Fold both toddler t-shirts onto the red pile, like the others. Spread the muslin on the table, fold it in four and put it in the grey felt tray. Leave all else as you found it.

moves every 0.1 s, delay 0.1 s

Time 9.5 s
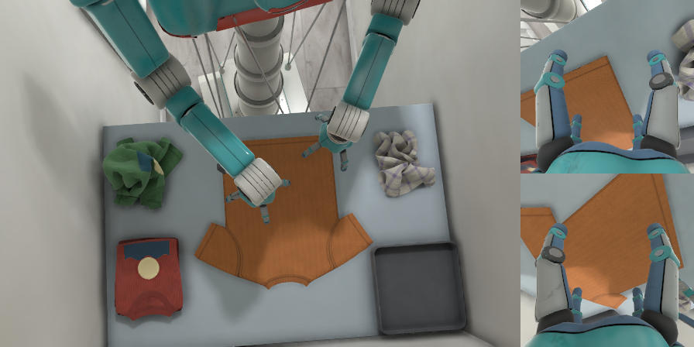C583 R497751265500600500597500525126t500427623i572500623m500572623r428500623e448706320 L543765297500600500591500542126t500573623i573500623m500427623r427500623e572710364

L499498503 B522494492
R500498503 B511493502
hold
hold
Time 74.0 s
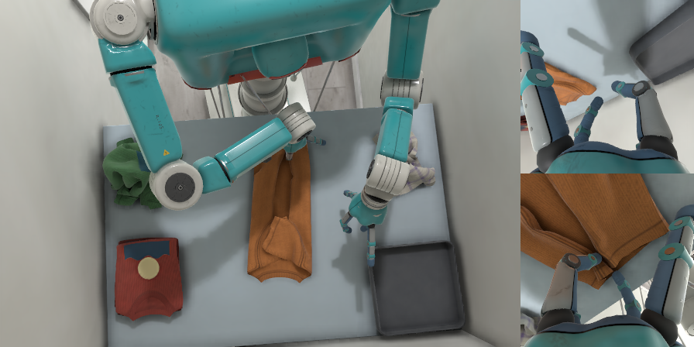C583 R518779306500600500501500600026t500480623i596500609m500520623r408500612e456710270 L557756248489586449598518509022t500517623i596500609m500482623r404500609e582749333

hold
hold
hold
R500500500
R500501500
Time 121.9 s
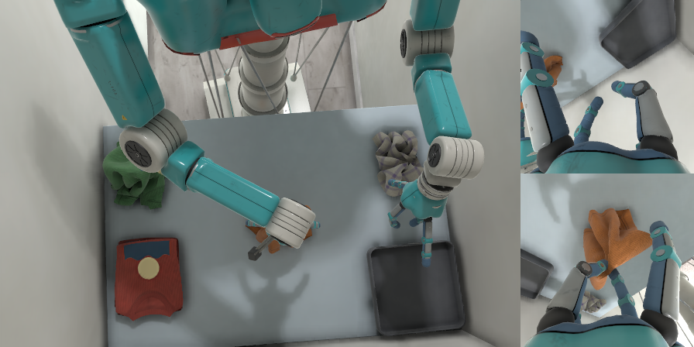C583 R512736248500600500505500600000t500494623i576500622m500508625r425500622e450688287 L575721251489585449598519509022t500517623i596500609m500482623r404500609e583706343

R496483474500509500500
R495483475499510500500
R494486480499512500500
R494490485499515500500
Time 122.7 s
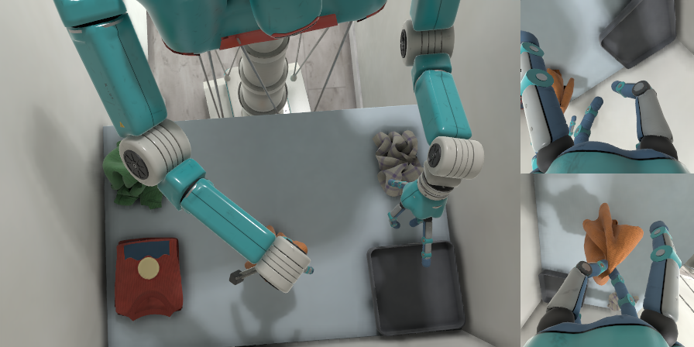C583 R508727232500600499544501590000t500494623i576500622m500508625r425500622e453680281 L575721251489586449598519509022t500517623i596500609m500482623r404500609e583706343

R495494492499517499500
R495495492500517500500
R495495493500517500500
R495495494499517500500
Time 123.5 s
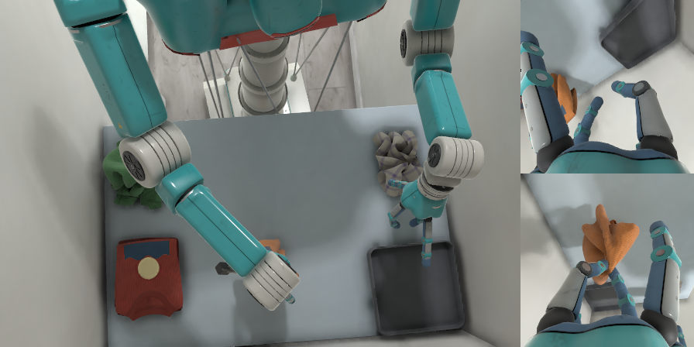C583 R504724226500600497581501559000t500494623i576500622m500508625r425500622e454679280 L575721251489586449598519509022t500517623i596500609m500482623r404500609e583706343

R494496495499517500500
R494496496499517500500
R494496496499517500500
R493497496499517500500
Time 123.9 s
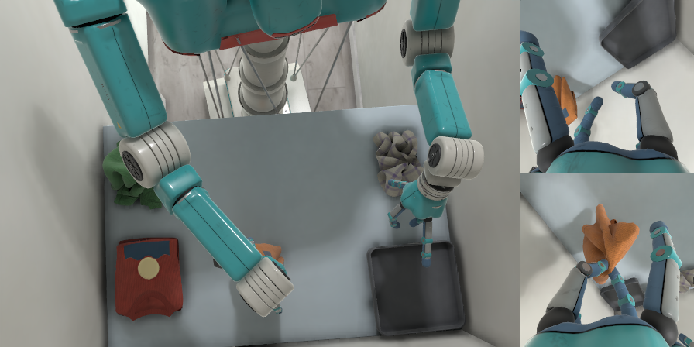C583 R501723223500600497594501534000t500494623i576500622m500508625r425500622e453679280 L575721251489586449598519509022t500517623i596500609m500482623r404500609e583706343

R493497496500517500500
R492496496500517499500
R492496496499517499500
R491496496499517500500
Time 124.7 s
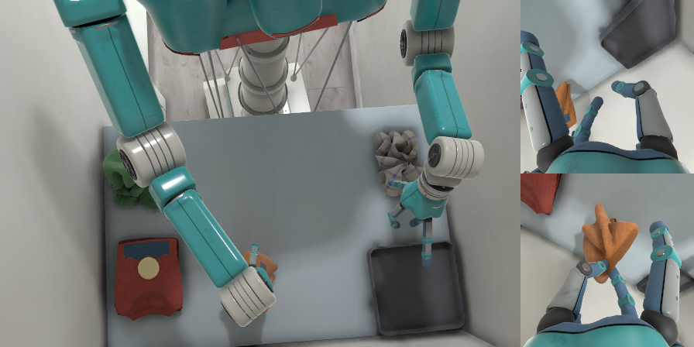C583 R494721219501600495599498483000t500495623i576500622m500508625r425500622e451680280 L575721251489586449598519509022t500517623i596500609m500482623r404500609e583706343

R489497497499517499500
R489496497499517499500
R487496497499517499500
R486497497499517499500
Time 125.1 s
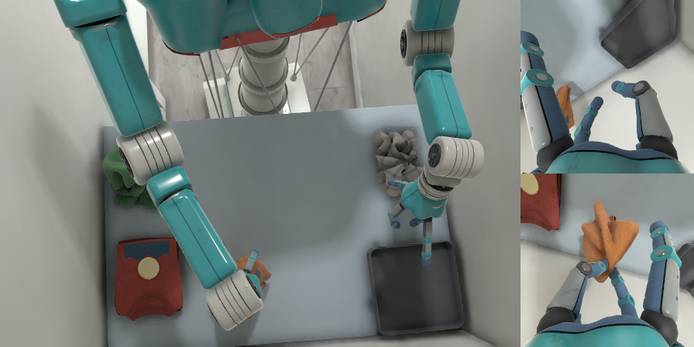C583 R489720217501600493591496458000t500495623i576500622m500508625r425500622e450682281 L575721251489586449598519509022t500517623i596500609m500482623r404500609e583706343

R485497497499517499500
R485496497499517498500
R485497497499517498500
R484497496499517499500
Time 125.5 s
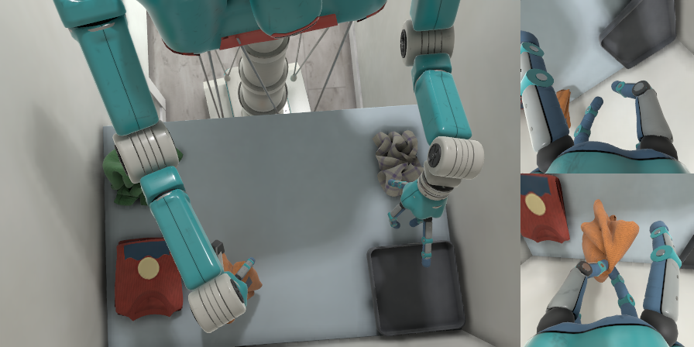C583 R483720215502600492579494439000t500495623i576500622m500508625r425500622e448683282 L575721251489586449598519509022t500517623i596500609m500482623r404500609e583706343

R484497496499517499500
R483497496499517499500
R482498496499517499500
R481498496499517499500
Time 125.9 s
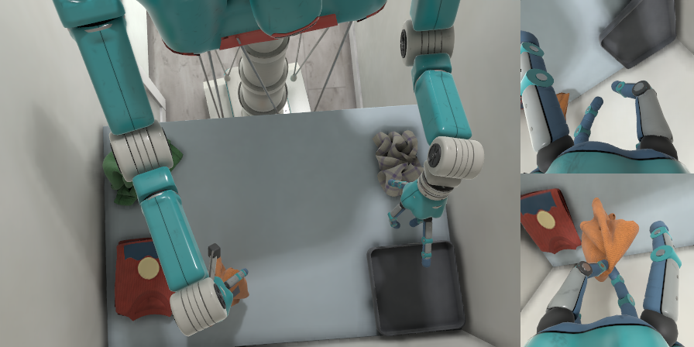C583 R475719213501600490558491419000t500495623i576500622m500508625r425500622e445685282 L575721251489586449598519509022t500517623i596500609m500482623r404500609e583706343

R481498495499516499500
R480498495499515499500
R478498495498513499500
R475498494497510499500
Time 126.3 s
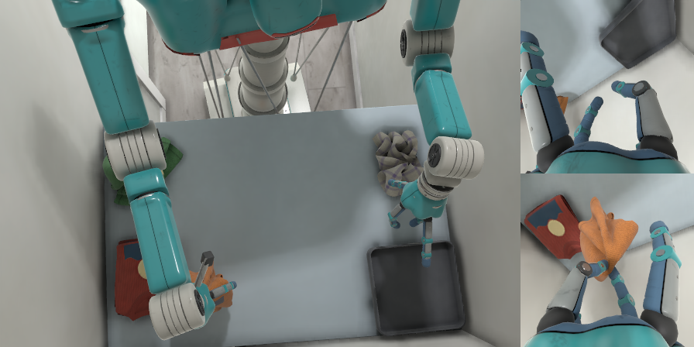C583 R466719210501599488538489408000t500495623i576500622m500508625r425500622e442686283 L575721251489586449598519509022t500517623i596500609m500482623r404500609e583706343

R473498493497509498500
R470498493497509498500
R468498492497508499500
R466498491498508499500
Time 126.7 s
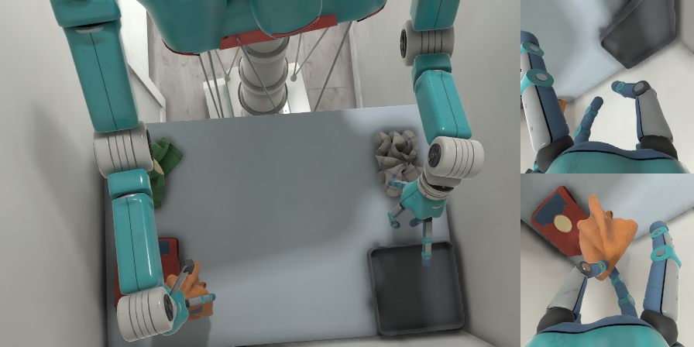C583 R453719207501599484526484405000t500495623i576500622m500508625r425500622e436687283 L575721251489586449598519509022t500517623i596500609m500482623r404500609e583706343

R465499491498509498500
R464499492497509498500
R466499493497508499500
R469498493498507499500
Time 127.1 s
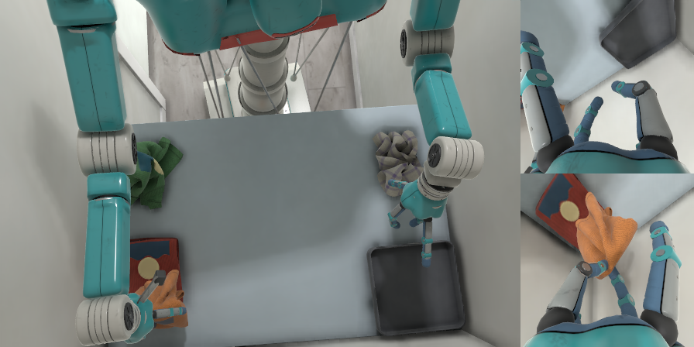C583 R438719202502598480513480403000t500495623i576500622m500508625r425500622e429686283 L575721251489586449598519509022t500517623i596500609m500482623r404500609e583706343

R476498494498505499500
R484498496498503500500
R492498499
R498498500500501500500
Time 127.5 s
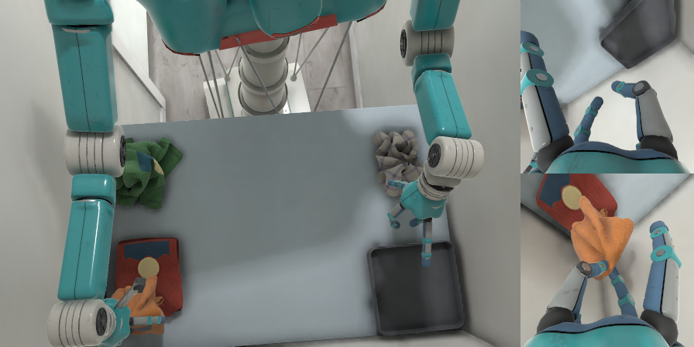C583 R430719200501598479508478403000t500495623i576500622m500508625r425500622e425685282 L575721251489586449598519509022t500517623i596500609m500482623r404500609e583706343

R500498501
hold
hold
hold
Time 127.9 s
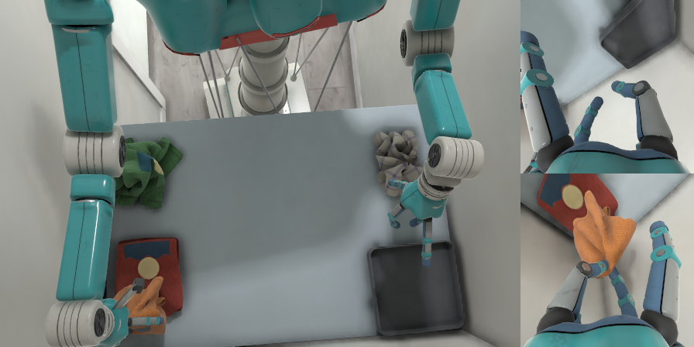C583 R430719200501598479507479403000t500495623i576500622m500508625r425500622e426685282 L575721251489586449598519509022t500517623i596500609m500482623r404500609e583706343

hold
hold
hold
hold
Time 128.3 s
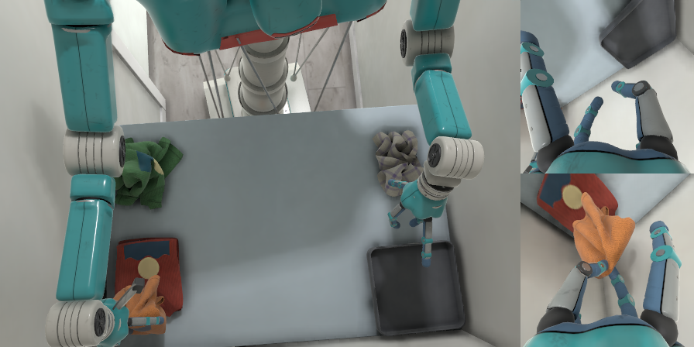C583 R430719200501598479507479403000t500495623i576500622m500508625r425500622e426685282 L575721251489586449598519509022t500517623i596500609m500482623r404500609e583706343

hold
hold
hold
hold
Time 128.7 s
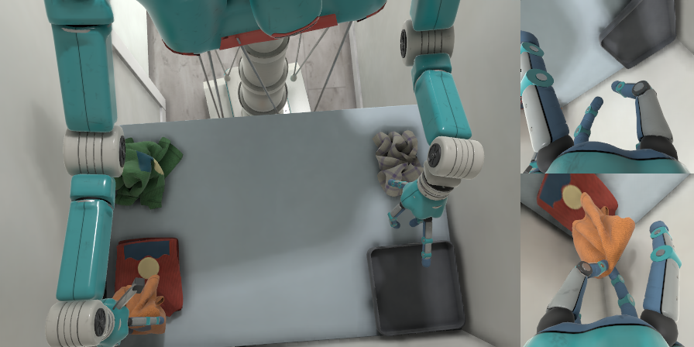C583 R430719200501598479507479403000t500495623i576500622m500508625r425500622e426685282 L575721251489586449598519509022t500517623i596500609m500482623r404500609e583706343

hold
hold
hold
hold
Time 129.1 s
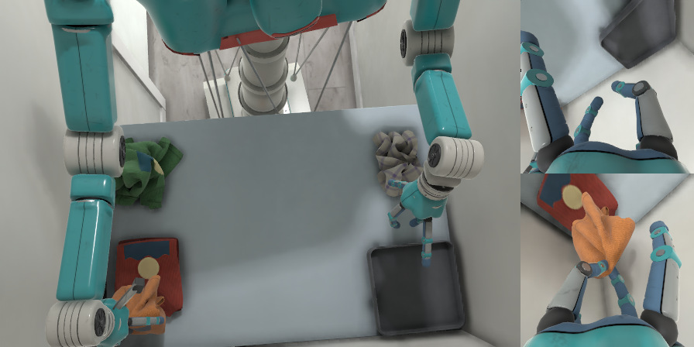C583 R430719200501598479507479403000t500495623i576500622m500508625r425500622e426685282 L575721251489586449598519509022t500517623i596500609m500482623r404500609e583706343

hold
hold
hold
hold
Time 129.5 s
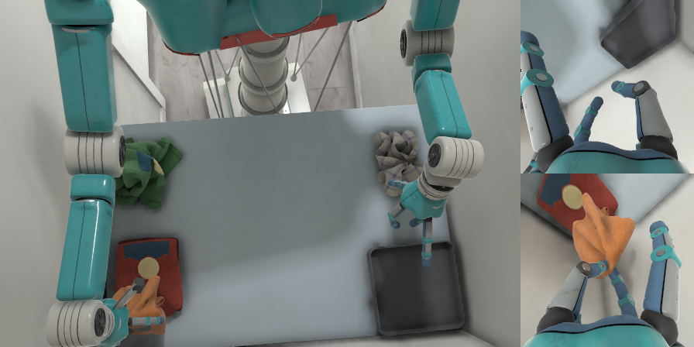C583 R430719200501598479507479403000t500495623i576500622m500508625r425500622e426685282 L575721251489586449598519509022t500517623i596500609m500482623r404500609e583706343

hold
hold
hold
hold
hold
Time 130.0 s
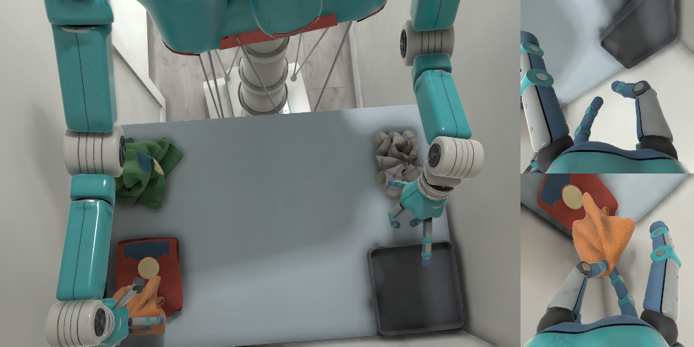C583 R430719200501598479507479403000t500495623i576500622m500508625r425500622e426685282 L575721251489586449598519509022t500517623i596500609m500482623r404500609e583706343

hold
R500498500498500500500
R500499499495500500500
R500499497492500499500
R500500496489500499500
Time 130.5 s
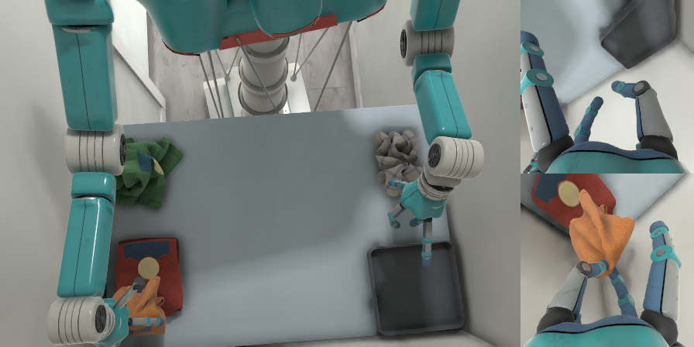C583 R431719199502596472507472404000t500495623i576500622m500508625r425500622e425687284 L575721251489586449598519509022t500517623i596500609m500482623r404500609e583706343

R500500495487500499500
R500501496485500499500
R500500496485500499500
R500501496485500499500
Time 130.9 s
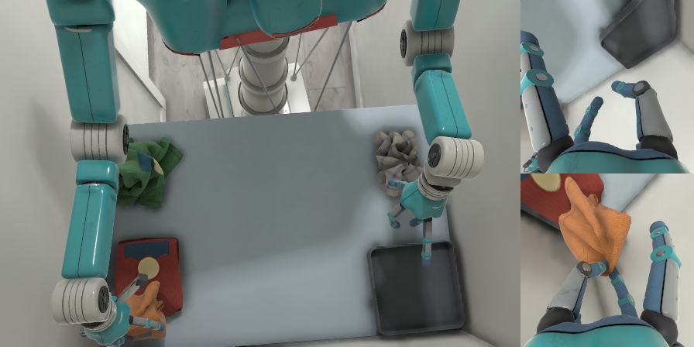C583 R431720196503588453507453412000t500495623i576500622m500508625r425500622e424694291 L575721251489586449598519509022t500517623i596500609m500482623r404500609e583706343

R500501496485500499500
R500502497485500499500
R500502497484500499500
R500502497484500499500
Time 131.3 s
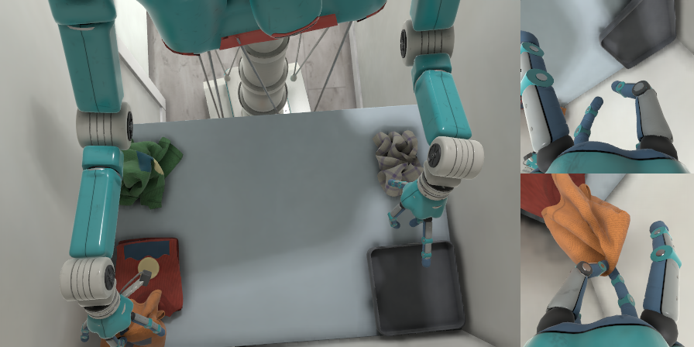C583 R431721194505575434506434425000t500495623i576500622m500508625r425500622e424700299 L575721251489586449598519509022t500517623i596500609m500482623r404500609e583706343

R500503498485500498500e505512519
R501504498485500498500
R500504498485500499500
R500504498485500499500
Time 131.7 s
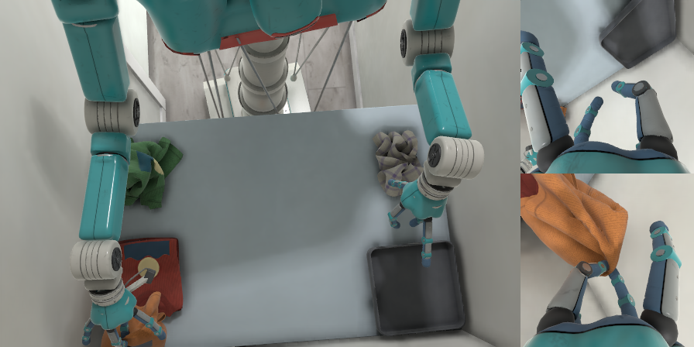C583 R431722192506561421504421439000t500496622i576500622m500508625r425500622e426703305 L575721251489585449598519509022t500517623i596500609m500482623r404500609e583706343

R500505499486500499500
R500505500488500499500
R500503500490500500500
R500501500493500500500
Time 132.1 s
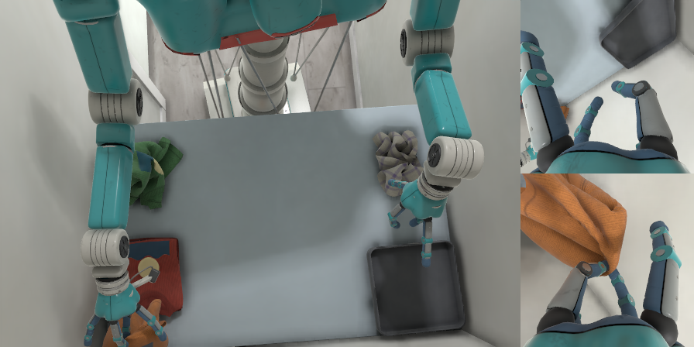C583 R431724191507543410503410457000t500496622i576500622m500508625r425500622e426707312 L575721251489586449598519509022t500517623i596500609m500482623r404500609e583706343

hold
hold
hold
hold
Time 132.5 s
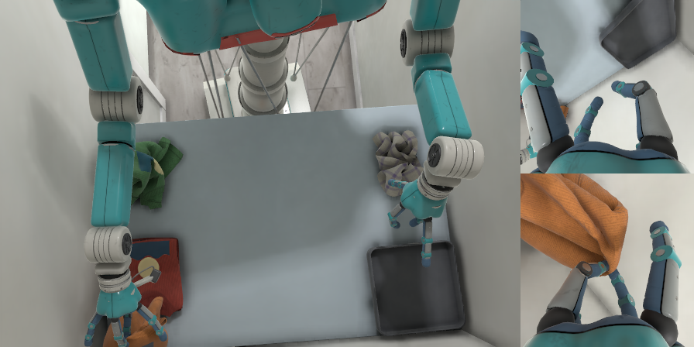C583 R431725191507541409503409459000t500496622i576500622m500508625r425500622e426707312 L575721251489586449598519509022t500517623i596500609m500482623r404500609e583706343

hold
hold
hold
hold
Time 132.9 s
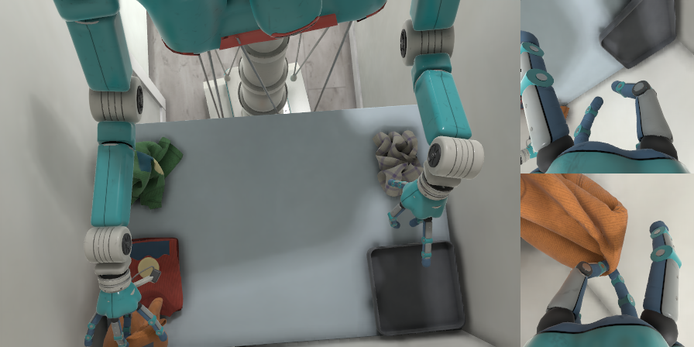C583 R431724191507541409503409459000t500496622i576500622m500508625r425500622e426707312 L575721251489586449598519509022t500517623i596500609m500482623r404500609e583706343

hold
hold
hold
hold
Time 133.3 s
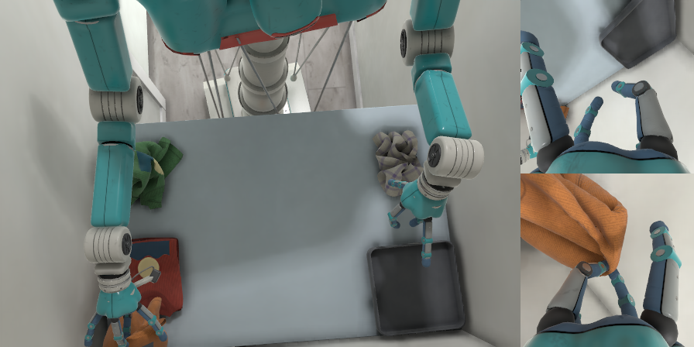C583 R431724191507541409503409459000t500496622i576500622m500508625r425500622e426707312 L575721251489586449598519509022t500517623i596500609m500482623r404500609e583706343

hold
hold
hold
hold
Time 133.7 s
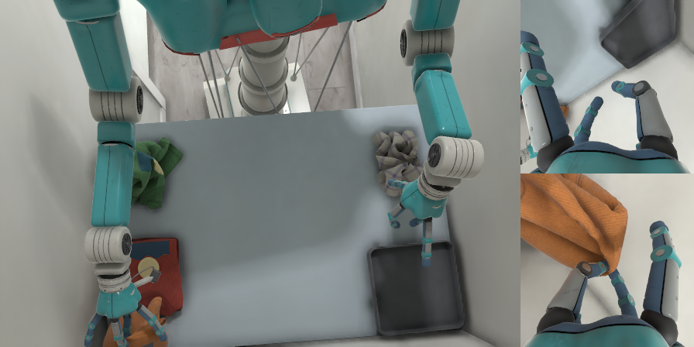C583 R431724191507541409503409459000t500496622i576500622m500508625r425500622e426707312 L575721251489586449598519509022t500517623i596500609m500482623r404500609e583706343

R500500503
R500503505501500500500
R500506509502500500500
R499507512502500500500
R499508514503500500500
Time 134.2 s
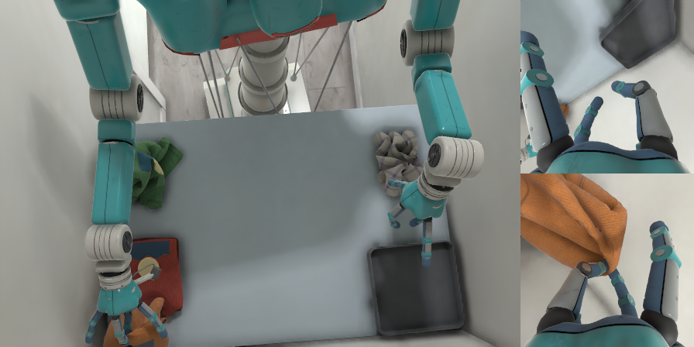C583 R431727194506543410503410457000t500496622i576500622m500508625r425500622e426708315 L575721251489586449598519509022t500517623i596500609m500482623r404500609e583706343

R499508516504500500500
R499508517504500500500
R499508518505500500500
R499508518505500501500
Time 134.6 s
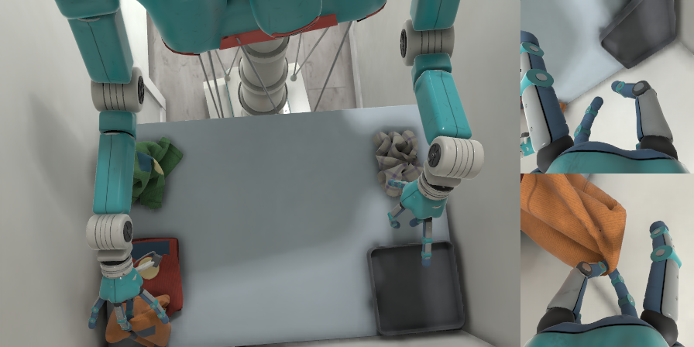C583 R430731200506548413503412452000t500496622i576500622m500508625r425500622e426710320 L575721251489586449598519509022t500517623i596500609m500482623r404500609e583706343

R498508517505500501500
R499508516505500500500
R499509516505500500500
R499510516505500500500
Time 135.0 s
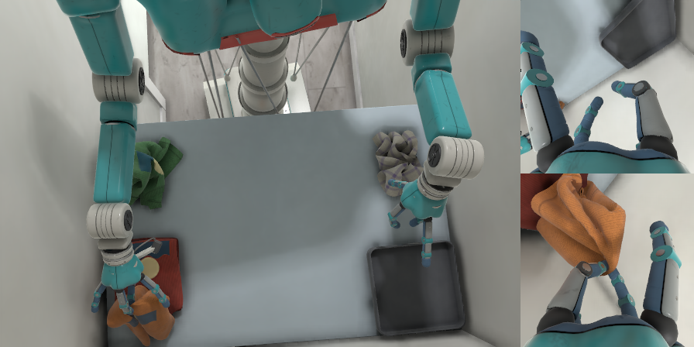C583 R430735207506555417504416445000t500496622i576500622m500508625r425500622e425711325 L575721251489586449598519509022t500517623i596500609m500482623r404500609e583706343

R499511516505500500500
R499511516505500500500
R499511515505500500500
R499511514505500500500
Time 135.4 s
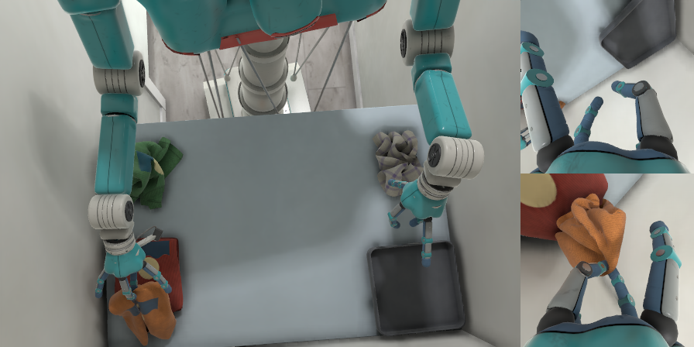C583 R429741214506561421504421439000t500496622i576500622m500508625r425500622e425712330 L575721251489586449598519509022t500517623i596500609m500482623r404500609e583706343

R499512514505500501500
R499513514504500501500
R499513513504500500500
R498513513504500500500
